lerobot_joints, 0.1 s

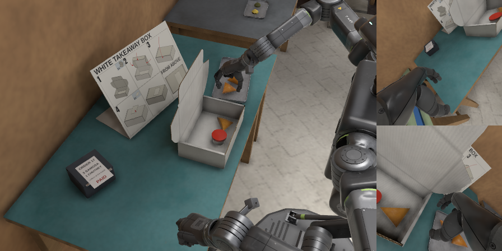R joints 108 51 -117 115 56 -56 73, 499 -195 119, 0 0 -100, 100 10 0, 61, tips 15 9 125, 23 85 125, 6 85 125, -10 40 66, -21 39 60. L joints 76 113 -78 122 99 -47 -8, 319 463 162, 0 0 -100, -97 26 0, 67, tips 15 -6 124, 24 -88 126, 7 -88 126, -10 -40 66, -21 -39 60. Torso joints 276. Base. Camera 139 873 1065, 31 -62 -72, -89 -45 -1
{"right_j1.pos": 108.2, "right_j2.pos": 50.8, "right_j3.pos": -116.6, "right_j4.pos": 114.9, "right_j5.pos": 55.6, "right_j6.pos": -55.8, "right_j7.pos": 72.7, "right_grip.pos": 63, "right_thumb_x.pos": 14.7, "right_thumb_y.pos": 8.8, "right_thumb_z.pos": 124.5, "right_index_x.pos": 23.5, "right_index_y.pos": 84.8, "right_index_z.pos": 125.3, "right_middle_x.pos": 6.3, "right_middle_y.pos": 84.6, "right_middle_z.pos": 124.9, "right_ring_x.pos": -9.6, "right_ring_y.pos": 39.9, "right_ring_z.pos": 65.7, "right_little_x.pos": -21.5, "right_little_y.pos": 39.2, "right_little_z.pos": 59.6, "left_j1.pos": 76.0, "left_j2.pos": 112.8, "left_j3.pos": -77.8, "left_j4.pos": 121.6, "left_j5.pos": 98.6, "left_j6.pos": -46.8, "left_j7.pos": -8.1, "left_grip.pos": 70, "left_thumb_x.pos": 15.3, "left_thumb_y.pos": -5.9, "left_thumb_z.pos": 124.3, "left_index_x.pos": 24.2, "left_index_y.pos": -88.1, "left_index_z.pos": 125.8, "left_middle_x.pos": 6.7, "left_middle_y.pos": -88.1, "left_middle_z.pos": 125.6, "left_ring_x.pos": -9.7, "left_ring_y.pos": -40.3, "left_ring_z.pos": 65.8, "left_little_x.pos": -21.0, "left_little_y.pos": -39.3, "left_little_z.pos": 59.8, "t1.pos": 275.9, "forward.pos": 0.0, "left.pos": 0.0, "turn_left.pos": 0.0}

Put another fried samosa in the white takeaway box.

{"right_j1.pos": 109.3, "right_j2.pos": 57.9, "right_j3.pos": -118.9, "right_j4.pos": 112.9, "right_j5.pos": 57.2, "right_j6.pos": -51.8, "right_j7.pos": 65.5, "right_grip.pos": 64, "right_thumb_x.pos": 14.8, "right_thumb_y.pos": 8.5, "right_thumb_z.pos": 124.5, "right_index_x.pos": 23.5, "right_index_y.pos": 85.0, "right_index_z.pos": 125.3, "right_middle_x.pos": 6.2, "right_middle_y.pos": 84.8, "right_middle_z.pos": 124.9, "right_ring_x.pos": -9.6, "right_ring_y.pos": 40.2, "right_ring_z.pos": 65.1, "right_little_x.pos": -21.5, "right_little_y.pos": 39.5, "right_little_z.pos": 59.6, "left_j1.pos": 76.1, "left_j2.pos": 112.9, "left_j3.pos": -77.6, "left_j4.pos": 121.6, "left_j5.pos": 98.7, "left_j6.pos": -47.0, "left_j7.pos": -8.1, "left_grip.pos": 70, "left_thumb_x.pos": 15.3, "left_thumb_y.pos": -5.3, "left_thumb_z.pos": 124.3, "left_index_x.pos": 24.1, "left_index_y.pos": -88.0, "left_index_z.pos": 125.8, "left_middle_x.pos": 6.6, "left_middle_y.pos": -87.4, "left_middle_z.pos": 125.6, "left_ring_x.pos": -9.7, "left_ring_y.pos": -40.4, "left_ring_z.pos": 65.4, "left_little_x.pos": -21.7, "left_little_y.pos": -39.3, "left_little_z.pos": 59.3, "t1.pos": 275.1, "forward.pos": 0.0, "left.pos": 0.0, "turn_left.pos": 0.0}
